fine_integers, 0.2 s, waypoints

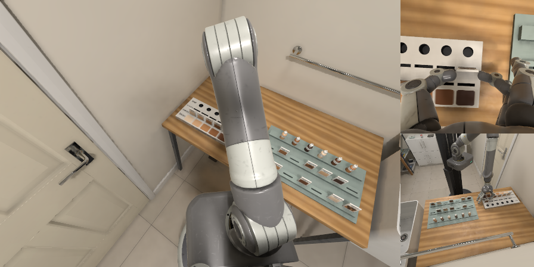R 559 -116 65, 32 -26 -91, -63 -78 1, 43, tips 0 -34 158, 30 102 173, 0 32 161, -30 102 173. Base. Camera 10 151 893, 55 -5 -84, -9 -100 0
55877,-11598,6489,27679,-9722,5926,4349,0,-3442,15814,3034,10154,17324,0,3237,16058,-3034,10159,17301,0,0,0

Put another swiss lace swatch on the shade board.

55881,-11598,6487,27679,-9723,5927,4541,0,-3563,15825,3034,11754,16324,0,3314,16052,-3034,11959,16101,-1,-4,-1
